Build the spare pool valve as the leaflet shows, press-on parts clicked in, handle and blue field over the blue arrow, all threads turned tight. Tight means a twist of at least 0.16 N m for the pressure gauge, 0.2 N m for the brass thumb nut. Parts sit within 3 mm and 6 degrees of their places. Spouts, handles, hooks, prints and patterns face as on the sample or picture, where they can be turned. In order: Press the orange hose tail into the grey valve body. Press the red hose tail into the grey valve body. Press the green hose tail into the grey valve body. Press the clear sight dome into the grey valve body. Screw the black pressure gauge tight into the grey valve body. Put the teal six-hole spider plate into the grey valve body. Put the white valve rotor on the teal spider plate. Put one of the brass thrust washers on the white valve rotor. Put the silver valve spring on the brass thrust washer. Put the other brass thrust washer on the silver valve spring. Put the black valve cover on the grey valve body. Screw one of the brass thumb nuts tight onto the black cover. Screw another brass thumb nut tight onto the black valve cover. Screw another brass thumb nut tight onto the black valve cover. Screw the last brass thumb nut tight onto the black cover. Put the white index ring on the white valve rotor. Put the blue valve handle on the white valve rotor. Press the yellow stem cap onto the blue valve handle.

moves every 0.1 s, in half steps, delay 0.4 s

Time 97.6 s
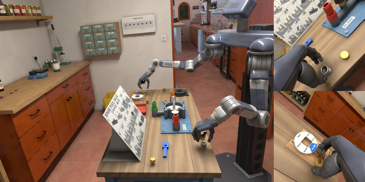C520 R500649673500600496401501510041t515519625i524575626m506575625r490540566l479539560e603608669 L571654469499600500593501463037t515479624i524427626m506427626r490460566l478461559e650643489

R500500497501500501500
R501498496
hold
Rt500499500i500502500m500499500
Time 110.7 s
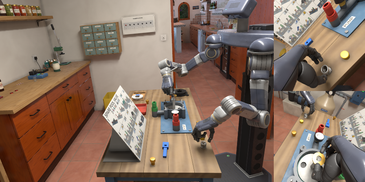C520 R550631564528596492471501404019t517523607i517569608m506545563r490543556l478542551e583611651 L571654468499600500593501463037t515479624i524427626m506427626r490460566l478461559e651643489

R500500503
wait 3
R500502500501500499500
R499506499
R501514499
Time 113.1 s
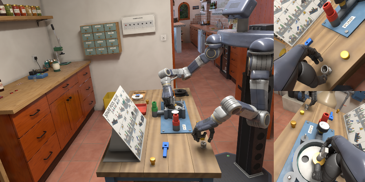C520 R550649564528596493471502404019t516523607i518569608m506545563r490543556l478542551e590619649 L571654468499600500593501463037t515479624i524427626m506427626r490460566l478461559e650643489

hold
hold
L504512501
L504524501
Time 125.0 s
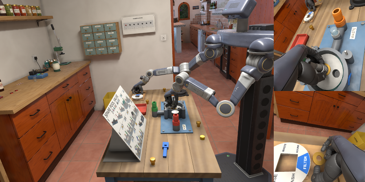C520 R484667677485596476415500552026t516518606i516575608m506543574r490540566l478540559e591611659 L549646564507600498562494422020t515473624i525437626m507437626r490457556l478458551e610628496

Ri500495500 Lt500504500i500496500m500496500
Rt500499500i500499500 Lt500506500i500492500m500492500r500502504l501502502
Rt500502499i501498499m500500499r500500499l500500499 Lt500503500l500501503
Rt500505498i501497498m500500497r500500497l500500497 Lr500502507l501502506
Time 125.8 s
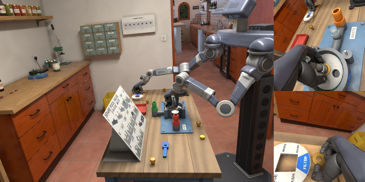C520 R484667677485596476415500552018t517523607i518568608m506543573r490540565l478540558e591611659 L549646564507600498562494422037t515480625i524427626m507427626r490459560l478460554e610628496

Rm500500497r500500497l500500498 L504476498r500500502
Ri501494498m500500497r500500497l500500498 L501452499r500500502l500500501
L501422499
Rm500500497r500501498l500501498 L498402493500498500500r500501501l501500501
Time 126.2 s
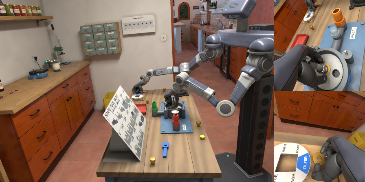C520 R484666677485596476415500552018t517523607i517569608m506543569r490540561l479540555e591611659 L549646564507600498562494422037t515480625i524427626m507427626r490459564l478461558e610628496

L488420462500492500500
L474454424500484500500
Rm500501498r499501499l500501499 L465486399499476501500e509496457
L461508390499470501500e520504454
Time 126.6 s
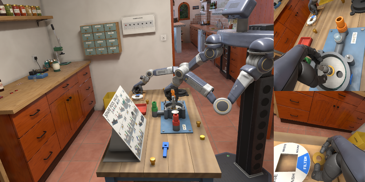C520 R484666677485596476415500552018t517523607i517569608m506543566r491540558l479540553e591611659 L549631564507600498563494422037t515480625i523427626m507427626r490459566l478461559e603622496

L461518387499466501500
Rm500501499r500501499 L461520387499464501500
L460520389497464503500
L460520389497466503500
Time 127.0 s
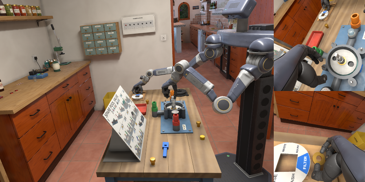C520 R484666677485596476415500552018t517523607i517569608m506544563r490541557l478542551e591611659 L541626544507600498575494434037t515480625i523427626m507427626r490460566l479461559e604620488

L461520387497466503500
L461520387497466503500
L460518389499464501500
L460518389499464504500
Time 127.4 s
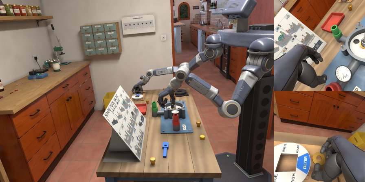C520 R484666677485596476415500552019t517523607i517569608m506545562r490542556l478542551e591611659 L532630519506600499590494457037t515480625i523427626m507427626r490460566l479461559e609623482

L460518389499466504500
L461518387499466504500
L461518387499464504500e493480478
L461518387499464504500e489474477
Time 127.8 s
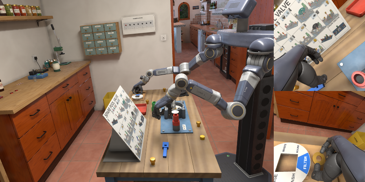C520 R484666677485596476415500552019t517523607i517569608m506545562r490542556l478542551e591611659 L523635495504600500598496482037t515480625i523427626m507427626r490460566l479461559e612622477

L461518390499466504500
L461520393499466504500
L463532400497472503500
L468542413497480503500
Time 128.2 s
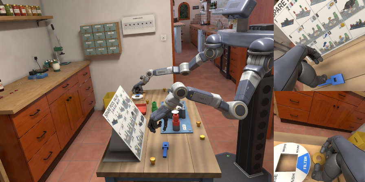C520 R484666677485596476415500552019t517523607i517569608m506545562r490542556l478542551e591611659 L514639470502600500600497509037t515480625i523427626m507427626r490460566l479461559e610618473

L480546444499488504500
L491542474
L498526493499498501500
L501508501
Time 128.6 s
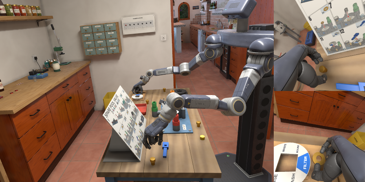C520 R484666677485596476415500552019t517523607i517569608m506545562r490542556l478542551e591611659 L506647448501600500595499530037t515480625i523427626m507427626r490460566l479461559e605611470

hold
hold
R501476499t499505498i501493498r500501500
R505452491500498500500t499507497i501492497e507486517
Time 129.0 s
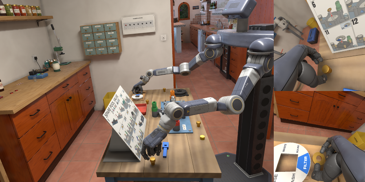C520 R484666677485596476415500552019t517523607i517569608m506545562r490542556l478542551e591611659 L504653444500600500595500532037t515480625i523427626m507427626r490460566l479461559e605610471

R525444460500492500500
R545450425500482500500
R556458405499468501500
R558464399500458500500e543520509
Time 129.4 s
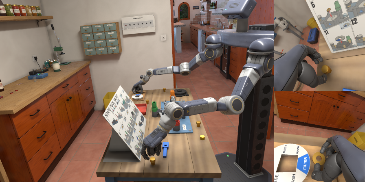C520 R484662676485596476415500552019t517523607i517569608m506545562r490543556l478542551e592610661 L504653444500600499595500532037t515480625i523427626m507427626r490460566l479461559e605611471

R559466398499452499500e533512508
R559468395499450499500e526510504
R559468395499450499500e518508500
R559468395499450499500e511504499
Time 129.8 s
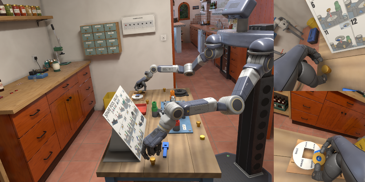C520 R495653657490596474406499533019t516523607i517569608m506545562r490543556l478542551e603615664 L504653444500600499595500532037t515480625i523427626m507427626r490460566l479461559e605611471

R559466395499450499500e503500500
R559466395499450499500e496500499
R559466395497450500500e489496498
R559468395497450500500e480492498
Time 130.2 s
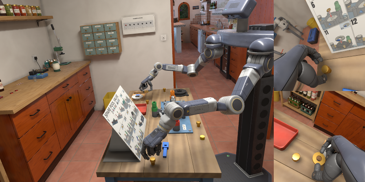C520 R508646635501596472400500496019t516523607i517569608m506545562r490543556l478542551e609618664 L504653444500600499595500532037t515480625i523427626m507427626r490460566l479461559e605610471

R559468395500450500500
R559466395500450500500
R559466395499450499500
R558468396499450499500e450482484
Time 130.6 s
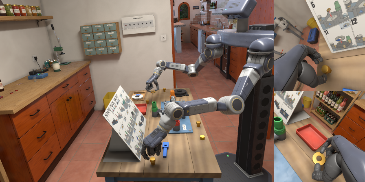C520 R522639612511596474408500460019t516523607i517569608m506545562r490543556l478542551e607617664 L504653444500600499595500532037t515480625i523427626m507427626r490460566l479461559e605610471

R558468396499452499500e444478482
R558468396499454499500e439480472
R558472399499462501500e441484466
R556480408499472501500e451488465
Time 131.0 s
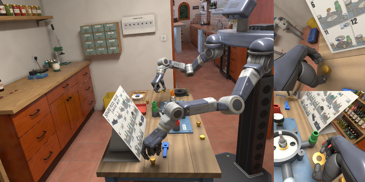C520 R535632589520596480430500429019t516523607i517569608m506545562r490543556l478542551e598614661 L504653444500600499595500532037t515480625i523427626m507427626r490460566l479461559e605610471

R538506440499484499500e476502473
R517526472
R505522494
hold
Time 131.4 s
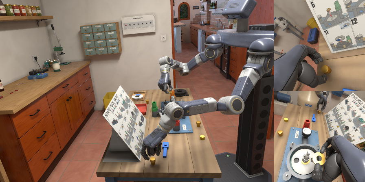C520 R547626567525596487453500412019t516523607i517569608m506545562r490543556l478542551e586611655 L504653444500600499595500532037t515480625i523427626m507427626r490460566l479461559e605611471

R501500501
hold
hold
hold
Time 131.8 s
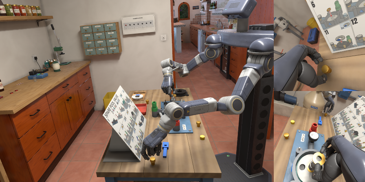C520 R549630564526596487455500411019t516523607i517569608m506545562r490543556l478542551e587613653 L504653444500600499595500532037t515480625i523427626m507427626r490460566l479461559e605610471

hold
R502500504
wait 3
R503502500498500496500
R503504500497500495500
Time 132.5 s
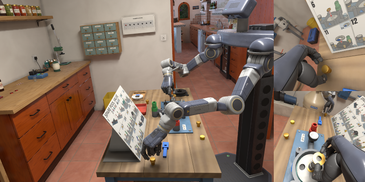C520 R549630564526596487455499411019t516523607i517569608m506545562r490543556l478542551e587613653 L504653444500600499595500532037t515480625i523427626m507427626r490460566l479461559e605610471

R503506500498500496500
R503508500
R503514500
R501520501
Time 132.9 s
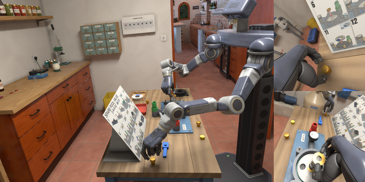C520 R550631564528595485455500411019t516523607i517569608m506545562r490543556l478542551e587614653 L504653444500600499595500532037t515480625i523427626m507427626r490460566l479461559e605610471

R501524501
R501524501
R503524500
R503524500
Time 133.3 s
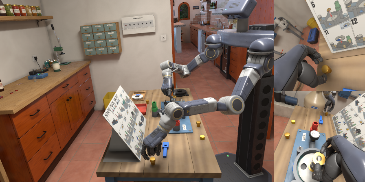C520 R550634564529595486455500411019t516523607i517569608m506545562r490543556l478542551e589615652 L504653444500600499595500532037t515480625i523427626m507427626r490460566l479461559e605610471

R501524501
R501526501
R501524501e506506500
R503520500e504504501
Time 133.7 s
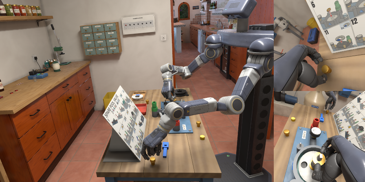C520 R550640564529595485455500411019t516523607i517569608m506545562r490543556l478542551e591618652 L504653444500600499595500532037t515480625i523427626m507427626r490460566l479461559e605610471

R501512501
hold
hold
R503498500
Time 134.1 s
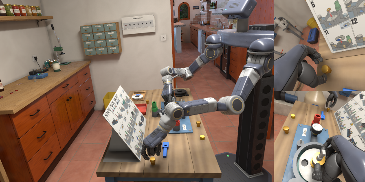C520 R550645564529595485455500411019t516523607i517569608m506545562r490543556l478542551e593620652 L504653444500600499595500532037t515480625i523427626m507427626r490460566l479461559e605611471

Rt500505498i501494498
Rt500502499i500498499
Rt500499500i500501500
Rt500497500i500502500
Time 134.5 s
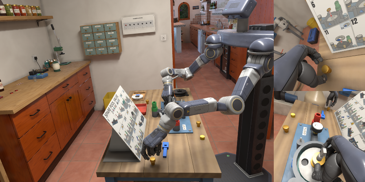C520 R550646564529595485455500411019t516523607i517569608m506545562r490543556l478542551e593620652 L504653444500600499595500532037t515480625i523427626m507427626r490460566l479461559e605611471

Rt500496500i500504500
Rt499496500i499506500m500499504r500498502l500499501
Rt500498500m500499506r500499504l500500503
Rr500497505l500499504
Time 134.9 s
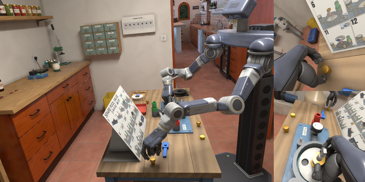C520 R550646564529595485455500411020t516522607i517570608m506545562r490543556l478542551e593620652 L504653444500600499595500532037t515480625i523427626m507427626r490460566l479461559e605611471

Rm500500506r500499506l501497504
R501498501i500500499m500500506l501498505
R501494501r500501503
R503476500m500500503r500500502
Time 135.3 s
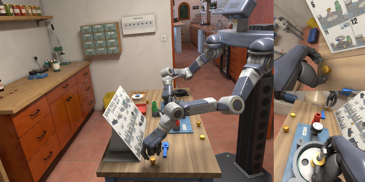C520 R550646564529595485455500411026t516519607i516575608m506544568r490541560l478541554e593620652 L504653444500600499595500532037t515480625i523427626m507427626r490460566l479461559e605611471

R503452500r500500502l500500502
R501422501l500500501
R501408511500502500500e465454512
R500440554503510500500e503470532
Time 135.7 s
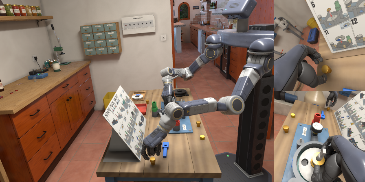C520 R550644564529595485455500411026t516519607i516575607m506544573r490541565l479539559e593620652 L504653444500600499595500532037t515480625i523427626m507427626r490460566l479461559e605611471

R497486599506520500500e551498548
R497512621508530500500e576512550
R497520621510536501500e583514542
R497522618511540502500e583514534
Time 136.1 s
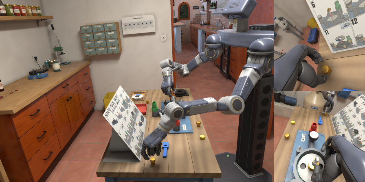C520 R549628569528595486452501412026t516519607i516575607m506544574r490541566l479539560e589612656 L504653444500600500595500532037t515480625i523427626m507427626r490460566l479461559e605610471

R498524616513540504500e582512525
R507522616513538504500e586514518
R521522615513538504500e592516508
R537522611513538506500e603522496
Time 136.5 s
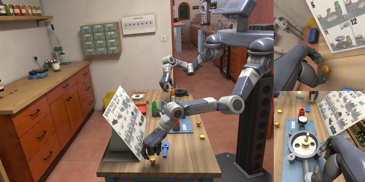C520 R548632595523596485431505428026t516519607i516575607m506544574r490541566l479539560e608616665 L504653444500600499595500532037t515480625i523427626m507427626r490460566l479461559e605611471

R548520602513538506500e605526481
R543514576510528507500e574540459
R531508549509518505500e525574415
R528508538506516503500e494584390
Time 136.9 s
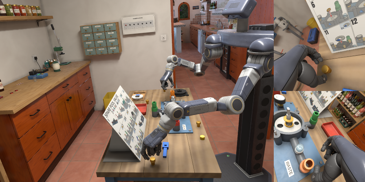C520 R551637621515598488412508452026t516519607i516575607m506544574r490541566l479539560e630620667 L504653444500600499595500532037t515480625i523427626m507427626r490460566l479461559e605610471

R527510535504516501500e487566395
R531508541506516503500e486548407
R545512561509522505500e484544392
R561518584512530508500e483538381
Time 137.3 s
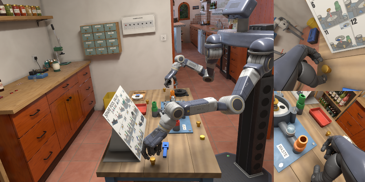C520 R559640634509599491405506470026t516519607i516575607m506544574r490541566l479539560e639634650 L504653444500600499595500532037t515480625i523427626m507427626r490460566l479461559e605610471

R567526590512532508500e486522399
R563530586510526507500e486512429
R545534564507516504500e487506454
R525536538e494502471
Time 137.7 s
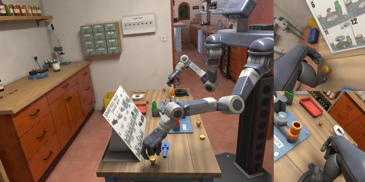C520 R568643648503600496401503487026t516519607i516575607m506544574r490541566l479539560e636644626 L504653444500600499595500532037t515480625i523427626m507427626r490460566l479461559e605610471

R512524519500502500500e498500485
Re498500496
hold
R501498499
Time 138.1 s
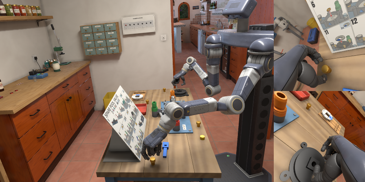C520 R578650662500600500400500501026t516519607i516575607m506544574r490541566l479539560e634646614 L504653444500600499595500532037t515480625i523427626m507427626r490460566l479461559e605610471

hold
hold
Ri500500502
Rt501496507i500506510m499500510
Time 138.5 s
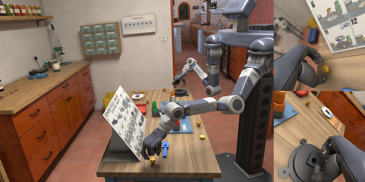C520 R578651663500600500400500501026t516519607i516575607m506544574r490541566l479539560e634646613 L504653444500600499595500532037t515480625i523427626m507427626r490460566l479461559e605610471

Rt503486515i502517517m498509531
Rt500476516i505526514m499536547
Rt500475509i505520507m500560539
Ri506509501m502552519
Rt498491499i504504499m502531503
hold
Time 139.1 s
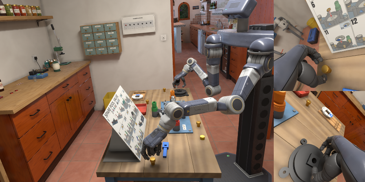C520 R578651663500600500400500501053t518506621i518594624m505553606r490541566l479539560e634646613 L504653444500600499595500532037t515480625i523427626m507427626r490460566l479460559e605610471

hold
Rt499500500
R501502501t499507501i500489501m500492500
R501504501t500516501i500484501m500488500
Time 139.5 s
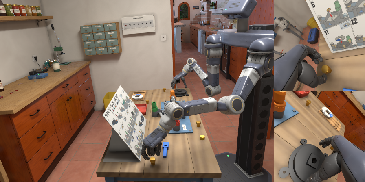C520 R578651663500600500400500501096t516488623i524605624m506605625r490541566l479539560e634646613 L504653444500600499595500532037t515480625i523427626m507427626r490460566l479461559e605610471

R501506501t500514501i500486501m500488500
R503508500t500512500i500488500m500488500
R503508500503500500500t500513500i500488500m500488500
R501508501t500514500i500489500m500488500
R500508500500500500500t500506500i500495500m500489500
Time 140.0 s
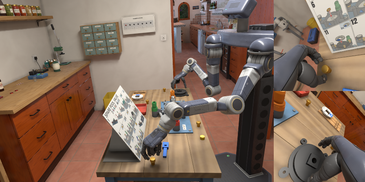C520 R578652663500600500400500501081t515498624i524593625m506597625r490541566l479539560e634646613 L504653444500600499595500532037t515480625i523427626m507427626r490460566l479461559e605610471

R503508500t500503500i500497500m500495500
R503508500t500499500i500499500m500500499
R501508501t500504500i500496500m500499500r500500499l500500499
R501508501t500501500i500499500m500498500r500499500l501500500
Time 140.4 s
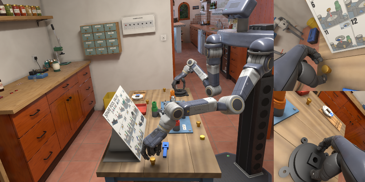C520 R578654663500600501400500501052t515514624i524579625m506583625r490541566l479539560e634646611 L504653444500600499595500532037t515480625i523427626m507427626r490460566l479461559e605610471

R501508501t500503500i500498500m500498500
R501506501t500501500i500501500m500498500r500500501l500500501
Rm500499500
hold
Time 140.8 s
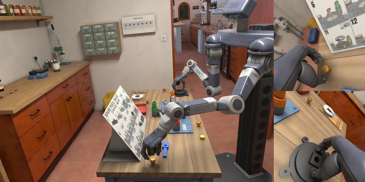C520 R578656663500600500400500501047t515515624i524576625m506579625r490540565l479539559e634646609 L504653444500600499595500532037t515480625i523427626m507427626r490460566l479461559e605610471

R501500499
hold
Rt500505500i500495500m500495500
hold
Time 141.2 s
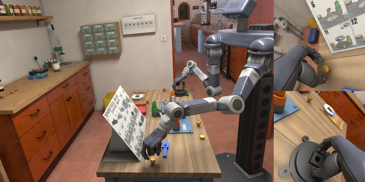C520 R578657663500600500400500501045t515517624i524577625m506577625r490540566l479539560e634646609 L504653444500600499595500532037t515480625i523427626m507427626r490460566l479461559e605610471

Ri500495500m500495500
Rt500504500i500495500m500495500
Rt500504500i500495500m500495500
Rt500504500i500497500m500498500
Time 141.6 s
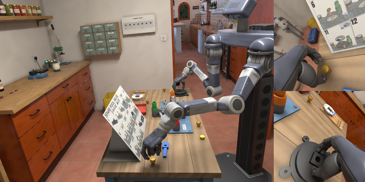C520 R578657663500600500400500501038t515520624i524573625m506573625r490540566l479539560e634646609 L504653444500600499595500532037t515480625i523427626m507427626r490460566l479461559e605610471

Rt500510498i499495499m500496499r500500499l500500499
Rt502522494i498490497m500491496r500500497l501500497
Rt503531489i498484495m499486494
Rr500500497
Rt503531489i498483495m499485494r500500497l501500497
hold
